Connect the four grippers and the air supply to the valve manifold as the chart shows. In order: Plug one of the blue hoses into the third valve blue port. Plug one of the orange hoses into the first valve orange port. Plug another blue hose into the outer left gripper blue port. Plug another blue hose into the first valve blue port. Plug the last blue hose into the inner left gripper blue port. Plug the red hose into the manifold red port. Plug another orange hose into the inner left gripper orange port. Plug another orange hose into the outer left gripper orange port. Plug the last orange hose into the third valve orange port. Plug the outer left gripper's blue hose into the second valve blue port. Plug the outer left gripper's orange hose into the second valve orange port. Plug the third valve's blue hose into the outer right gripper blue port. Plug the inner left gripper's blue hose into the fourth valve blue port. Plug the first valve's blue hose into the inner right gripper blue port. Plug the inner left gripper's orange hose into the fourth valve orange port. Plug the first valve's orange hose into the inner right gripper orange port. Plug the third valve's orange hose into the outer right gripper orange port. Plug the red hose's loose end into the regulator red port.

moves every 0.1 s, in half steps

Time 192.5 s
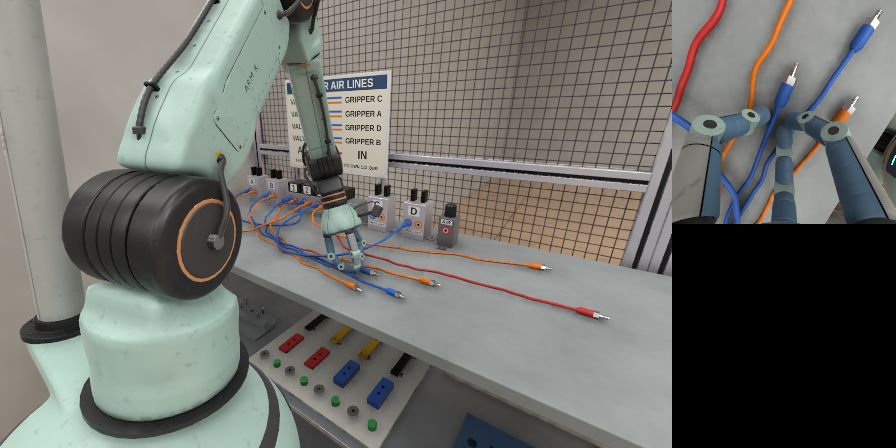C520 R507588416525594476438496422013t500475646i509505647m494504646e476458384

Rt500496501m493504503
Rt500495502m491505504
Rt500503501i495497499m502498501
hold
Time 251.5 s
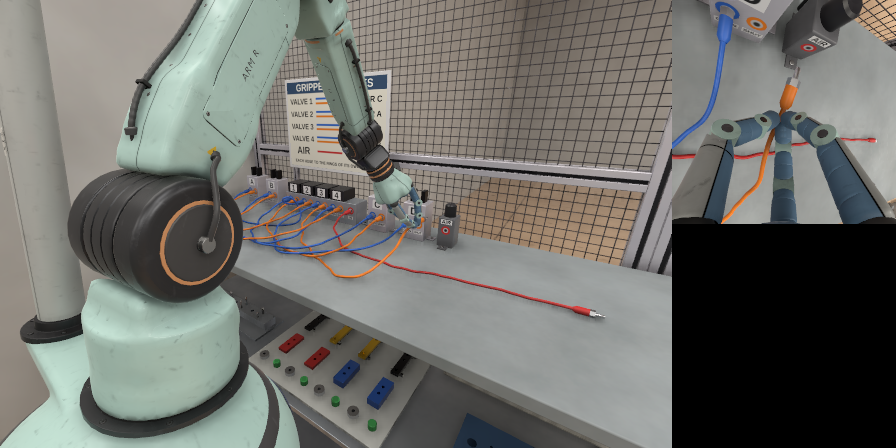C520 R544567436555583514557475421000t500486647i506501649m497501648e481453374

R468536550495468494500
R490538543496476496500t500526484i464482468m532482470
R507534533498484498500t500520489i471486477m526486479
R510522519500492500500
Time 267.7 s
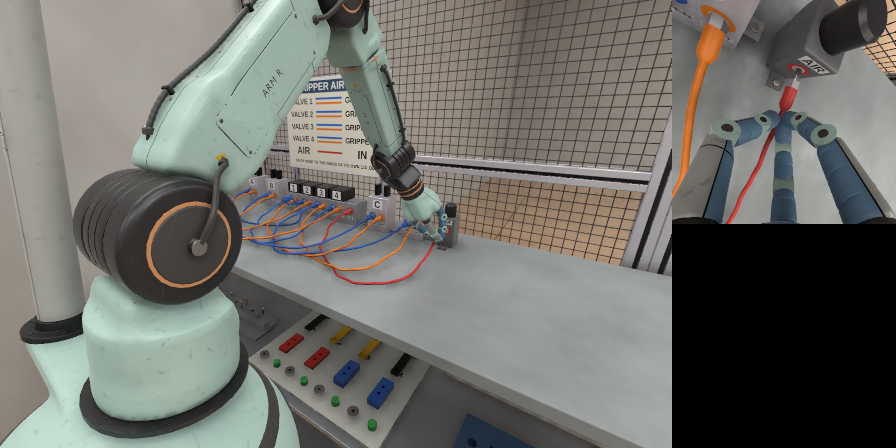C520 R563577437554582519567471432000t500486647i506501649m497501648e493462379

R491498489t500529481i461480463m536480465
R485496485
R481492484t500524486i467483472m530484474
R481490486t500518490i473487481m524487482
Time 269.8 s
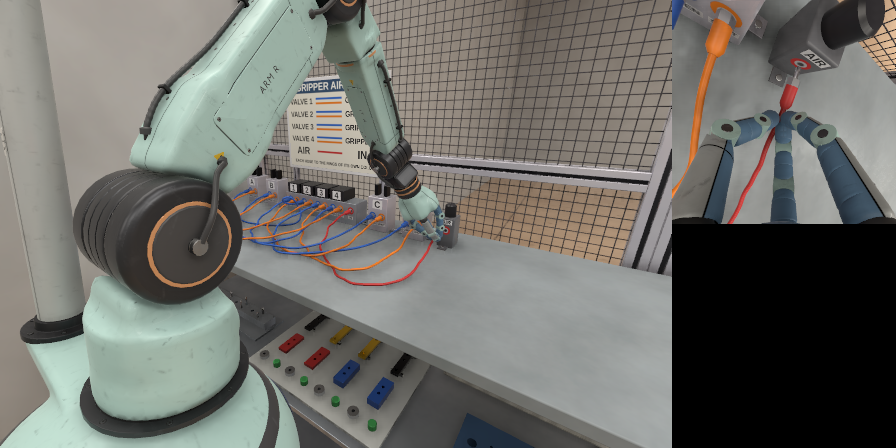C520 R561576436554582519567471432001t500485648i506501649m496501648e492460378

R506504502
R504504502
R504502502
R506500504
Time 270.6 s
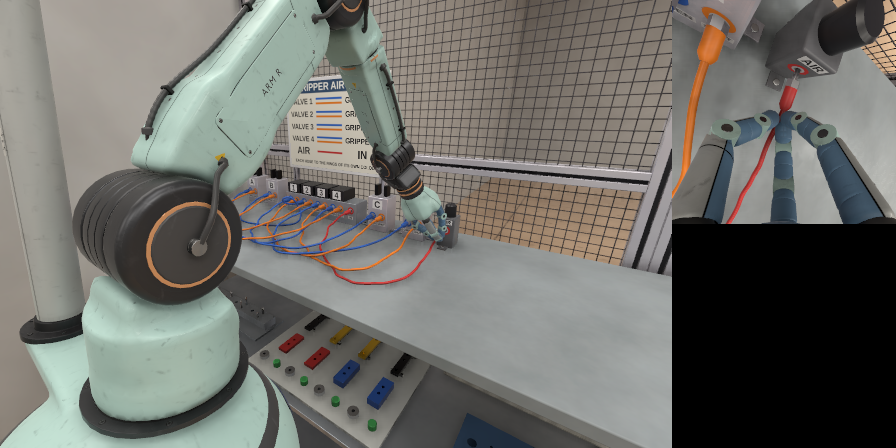C520 R563577437554582519567471432001t500486647i506501649m496501648e493462379

Rt500523486i468484473m530484474
Rt500526485i465482470m532482471
R500498500t500527482i463481466m534481467
R494498496t500529481i462480463m536480465
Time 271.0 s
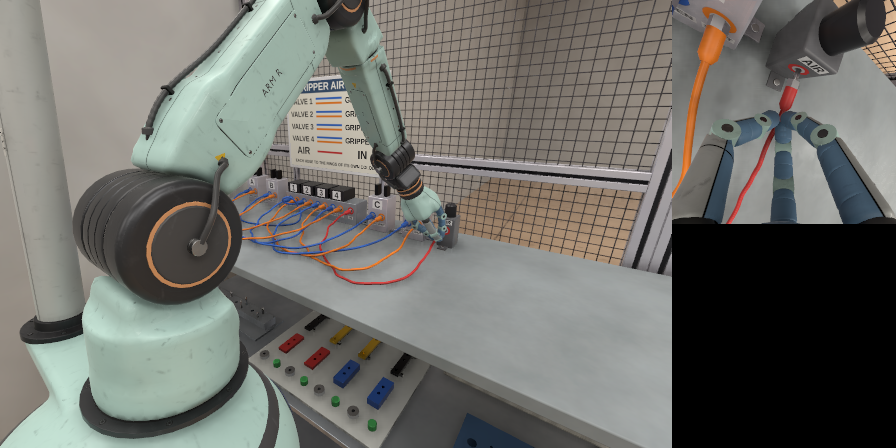C520 R563577437554582519567471432000t500486647i506501649m496501648e493461379

R491498489
R483496485t500526485i465483470m532483471
R481492482t500520489i471486478m526486479
R483492487t500515493i477489485m520489486
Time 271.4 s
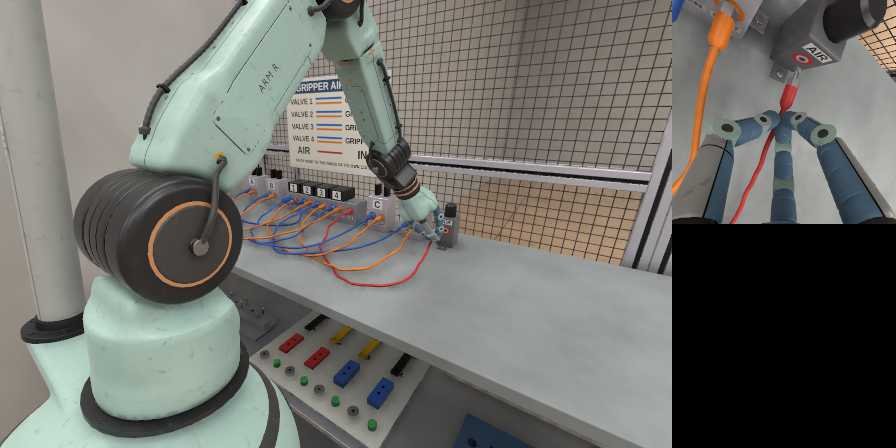C520 R560576434554582519567471432000t500486647i506501649m496501648e491459377

R487494491
R496496500t500515492
R502498504
hold
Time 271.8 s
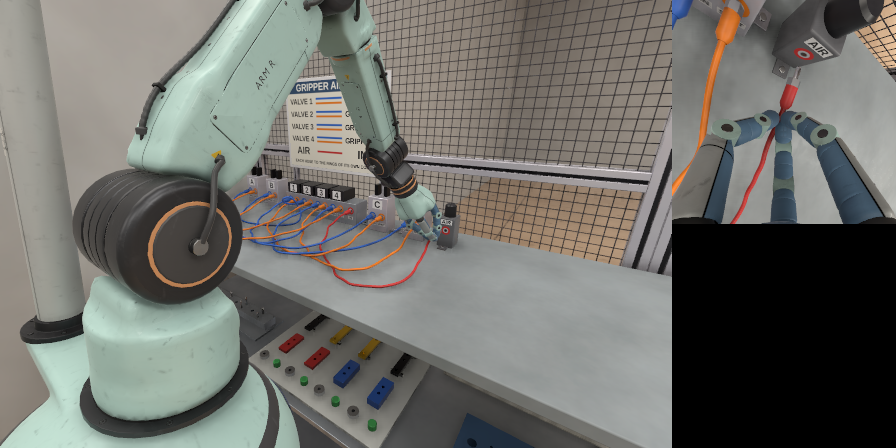C520 R558575433554582519567471432001t500485648i506501649m496501648e490458376

hold
R509504509
R517506515
R511506511
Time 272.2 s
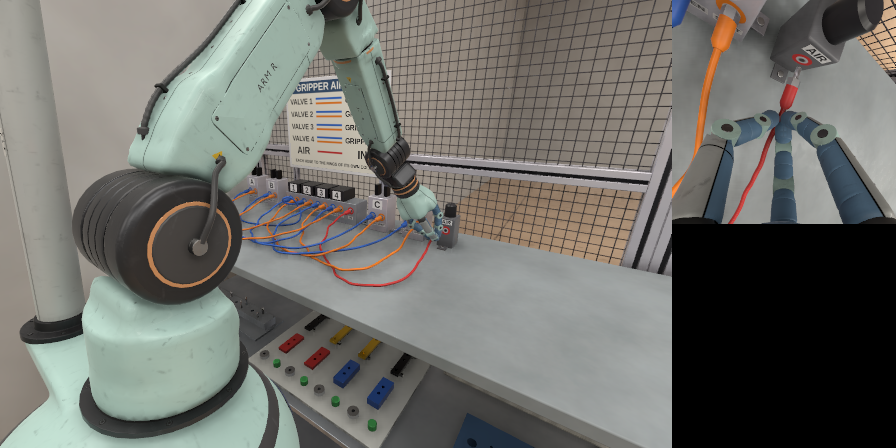C520 R560575434554582519567471432001t500485648i506501649m496501648e491459377

R504502504
hold
hold
R504502502
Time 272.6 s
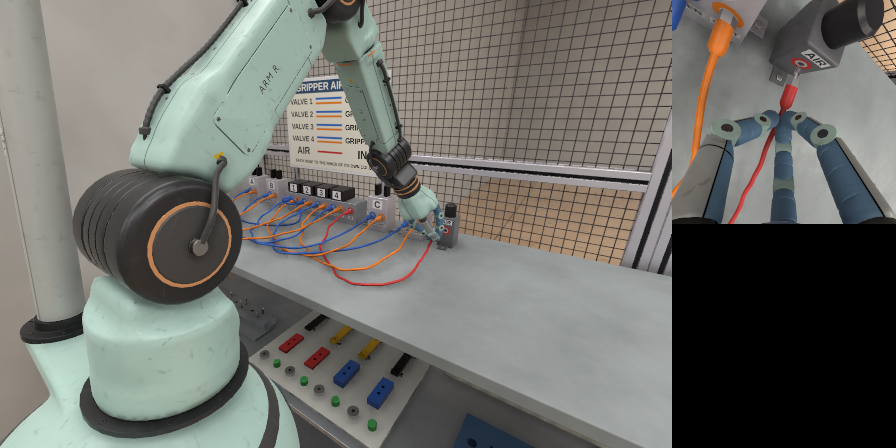C520 R561576435554582519567471432001t500485648i506501649m496501648e491460378

R506504504
R506504502
R506502502
R506502502
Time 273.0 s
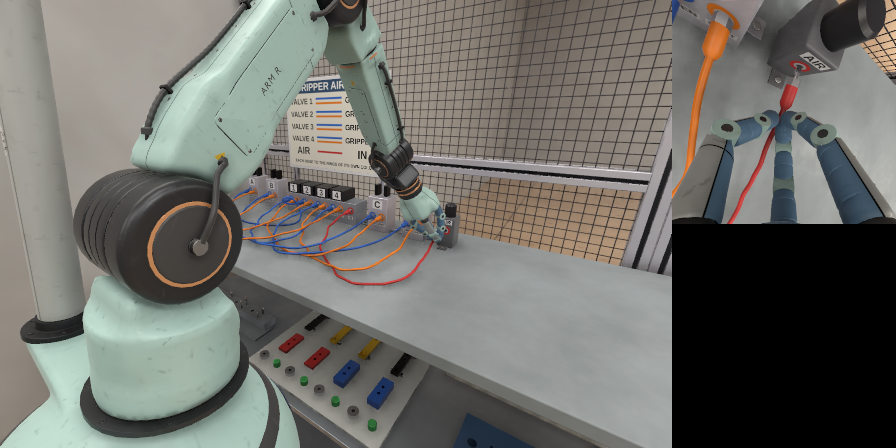C520 R562577436554582519567471432001t500485648i506501649m496501648e492461378

R504504502
R504502504
R503498506
R502498504
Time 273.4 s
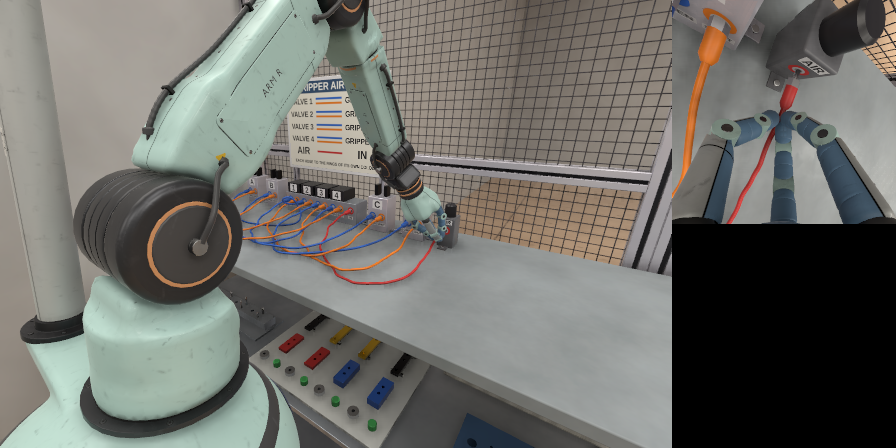C520 R563577437554582519567471432001t500485648i506501649m496501648e493462379

hold
hold
R505500508
R511500513
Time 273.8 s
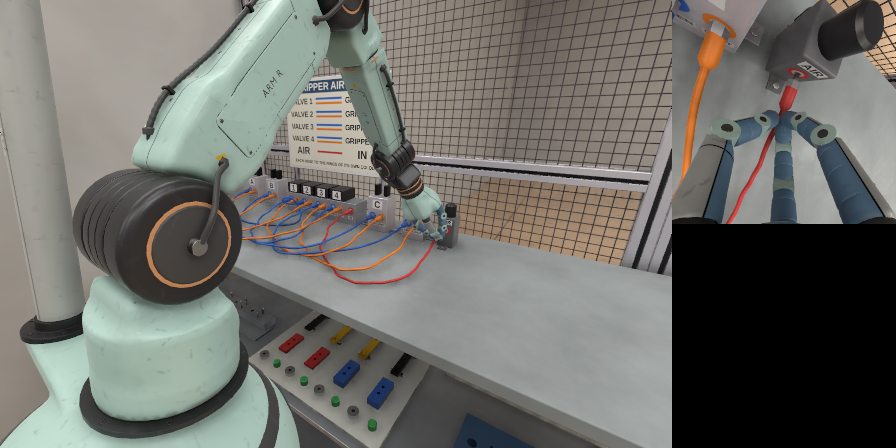C520 R564577438554582519567471432001t500485648i506501649m496501648e493462379

R513500515t500517492i475488483m522488484
R513500517t500519489i472486479m525486480
R512500519t500522487i469485475m528485476
R514500521t500524486i466483472m531483473
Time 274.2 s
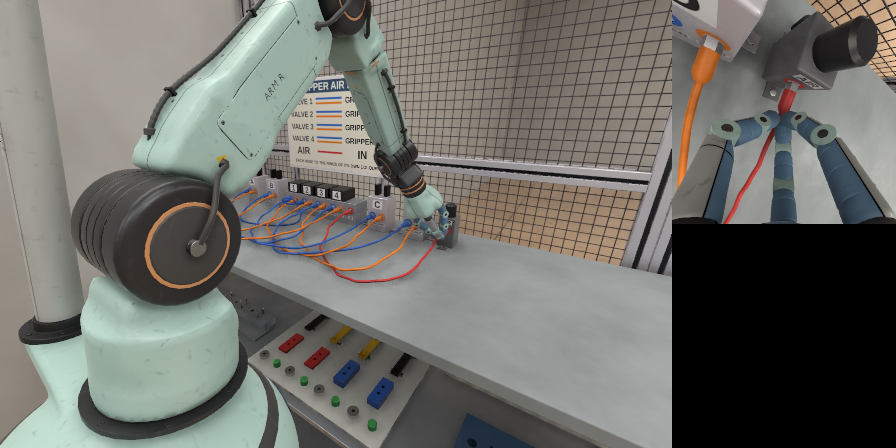C520 R565577440554582518567471432000t500486647i506501649m496501648e494464380

R513500517t500527484i464482468m533482469
R509498513t500529482i462480464m536480465
R503500508
R498502502
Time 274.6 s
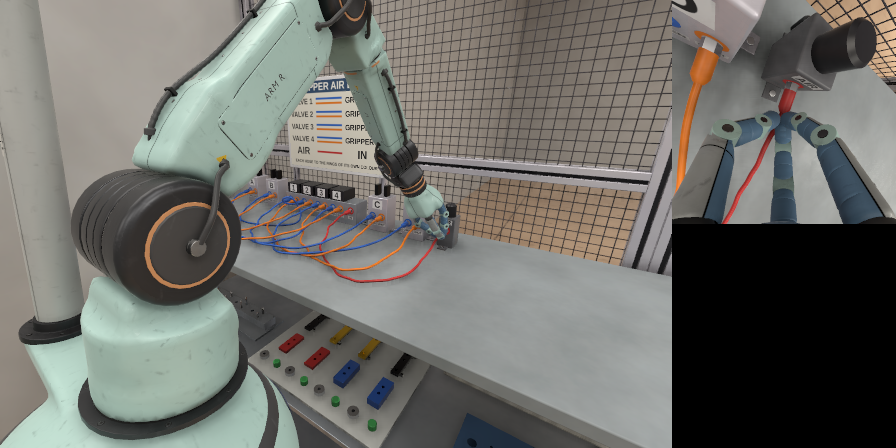C520 R565577440554582518567471432000t500487647i506501649m496501648e494464381

R494502496
R493500491
R495500494t500528481
hold
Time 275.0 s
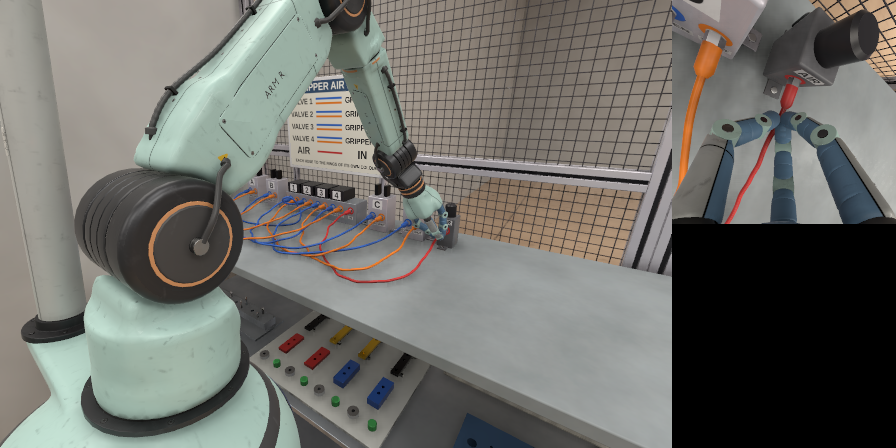C520 R565577439554582519567471432000t500486647i506501649m496501648e493463380

hold
R496500496t500495498i494499495m504499496
Rt500488500i506506501m493505501
Rt500489500
Ri501504499m496503500
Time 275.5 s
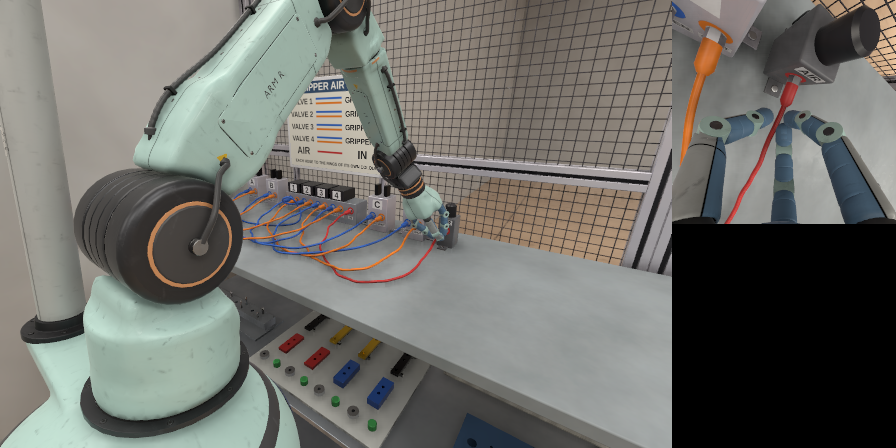C520 R564577438554582519567471432012t500477647i510505649m493504648e493462379

Rt500497500i499500498m499501499
Ri498499497m500500498
hold
hold
hold
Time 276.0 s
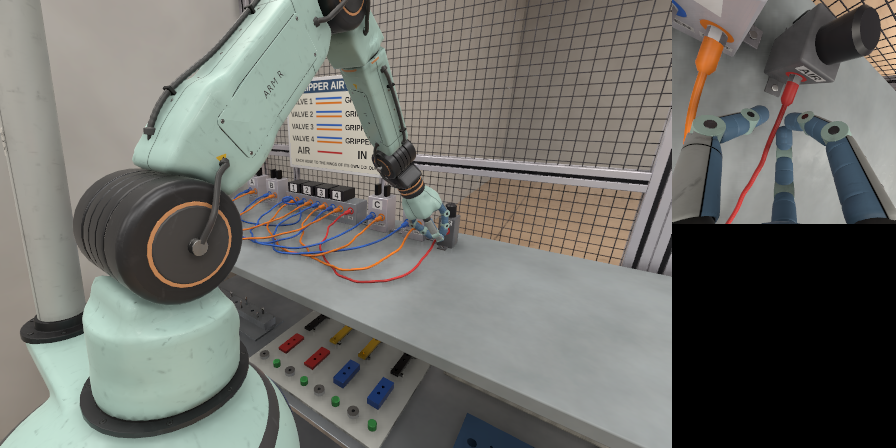C520 R564577438554582519567471432014t500474647i508505646m492505646e493462379

R496476496t500502500i512507500m488507500
R489452487t500490500i523513500m478513500
R480434474t500483500i527516500m473515500
R473426464
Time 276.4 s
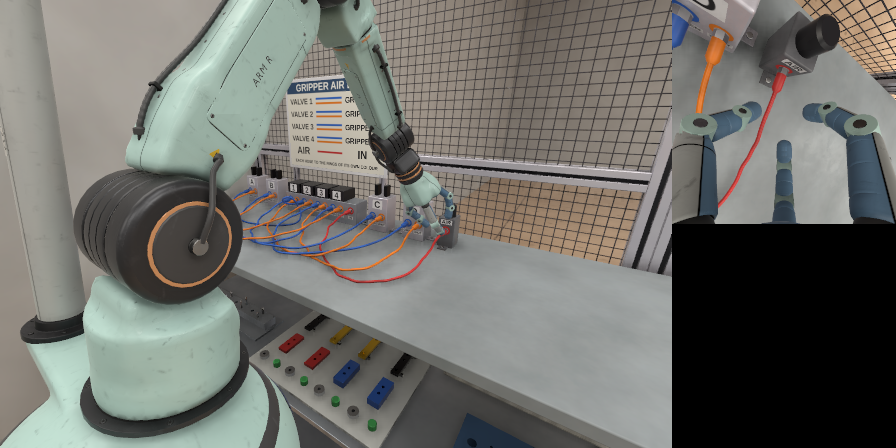C520 R562568436554582519567471432048t500465647i526515647m474516647e489456374

R464428451i511506500
R457432442
R453436438
R451436436
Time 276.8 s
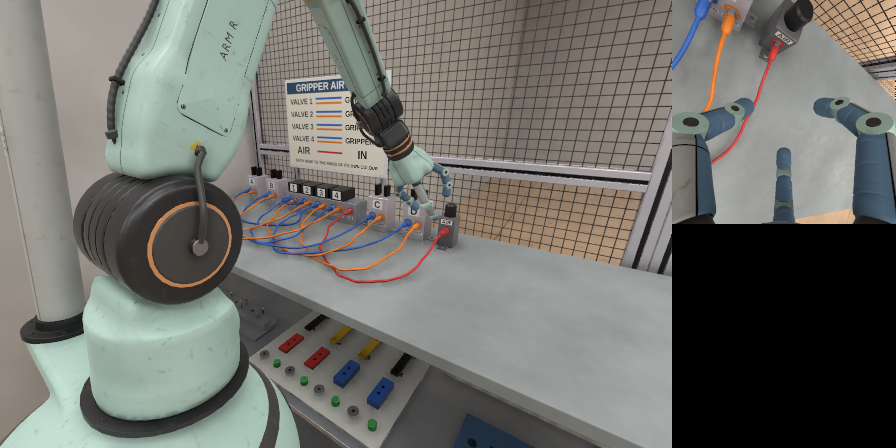C520 R553552424554582520567472432069t500457647i537521646m463521646e478444359

R451436436
R451434436
R453436436
R455440440
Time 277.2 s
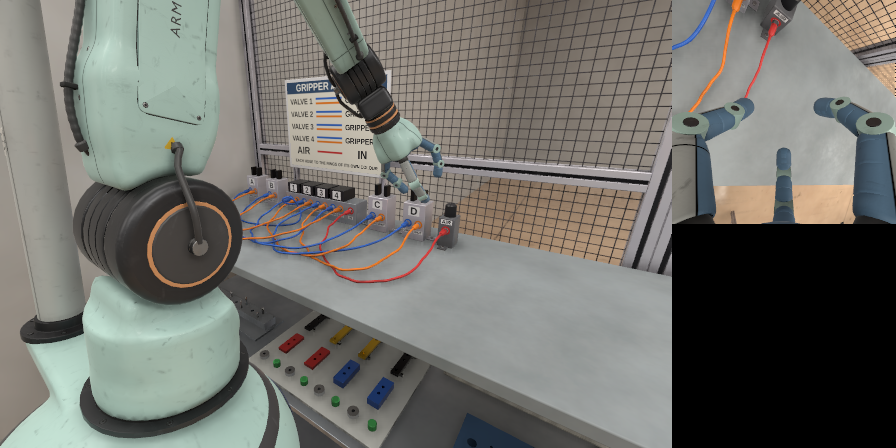C520 R540536408554582520567472432070t500457647i537521646m463521646e464436341

R464452453
R475466466
R487484483
R496496496
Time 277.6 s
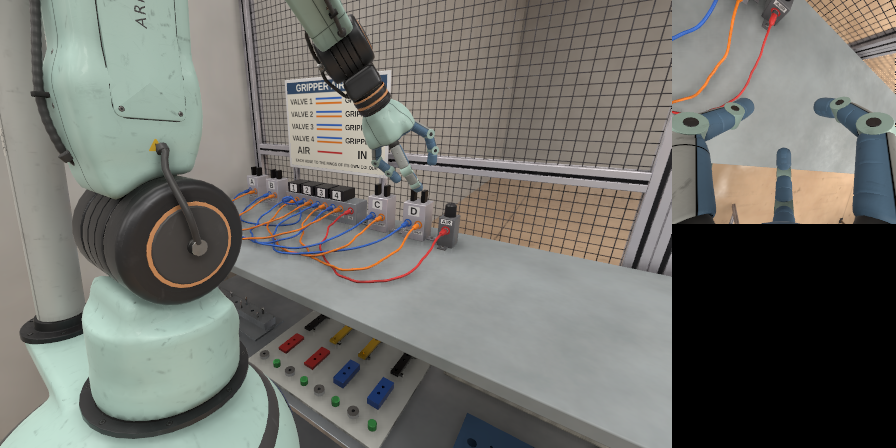C520 R536530402554582519567472432070t500457647i537521646m463521646e456434330

hold
hold
hold
hold
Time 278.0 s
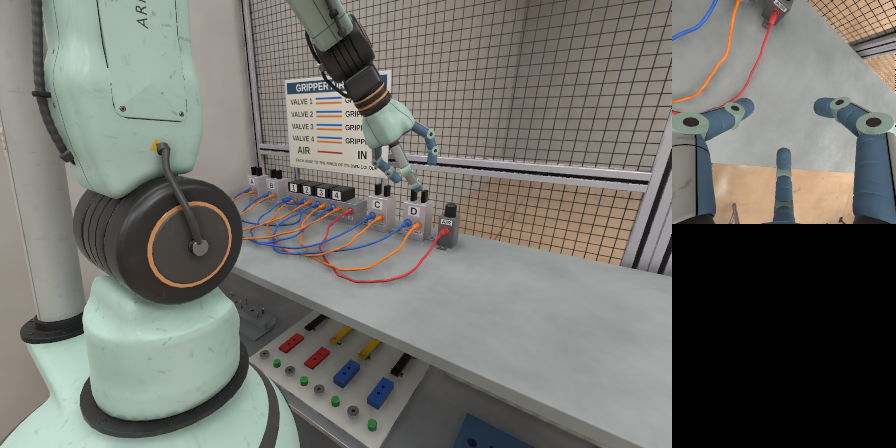C520 R536530402554582519567472432070t500457647i537521646m463521646e456434330

hold
hold
hold
hold
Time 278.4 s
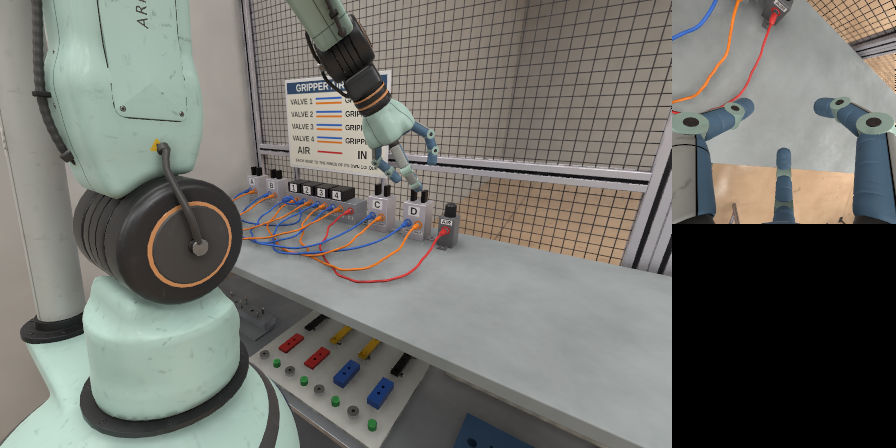C520 R536530402554582519567472432070t500457647i537521646m463521646e456434331

done
